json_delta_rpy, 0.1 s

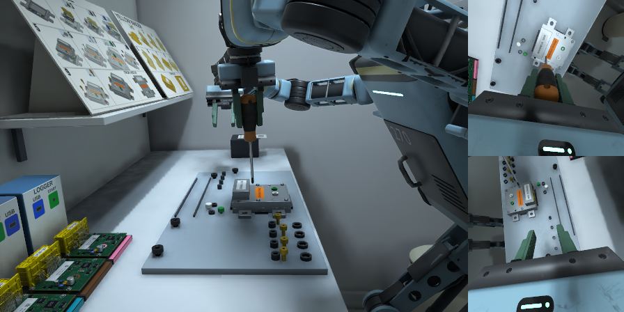R 555 -199 184, 0 66 -75, 100 1 1, 42. L 473 53 218, -3 -11 -99, -98 -19 5, 33. Base. Camera 451 759 308, 8 -97 -23, -100 -7 -4

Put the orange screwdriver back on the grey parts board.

{"left": {"position": {"x": 2.8, "y": -2.4, "z": 0.5}, "rotation": {"roll": -0.3, "pitch": 2.2, "yaw": 11.4}, "grip": 0.00}}
